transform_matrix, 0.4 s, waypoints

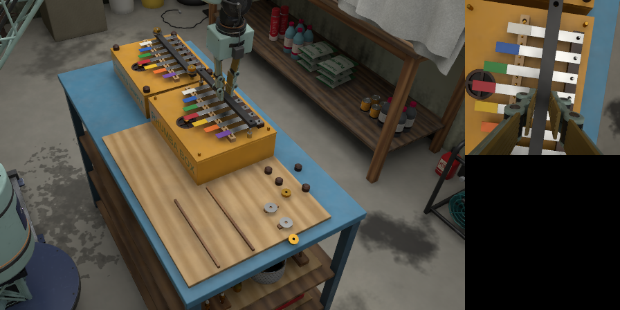R 851 -140 197, 0 10 -100, 100 0 0, 22. Base. Camera 206 -1215 1072, 39 62 -68, 86 -51 3
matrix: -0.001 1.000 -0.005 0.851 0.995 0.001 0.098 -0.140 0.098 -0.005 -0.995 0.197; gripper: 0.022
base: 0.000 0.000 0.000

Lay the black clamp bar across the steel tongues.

matrix: -0.006 1.000 0.003 0.851 0.994 0.005 0.107 -0.141 0.107 0.003 -0.994 0.183; gripper: 0.017
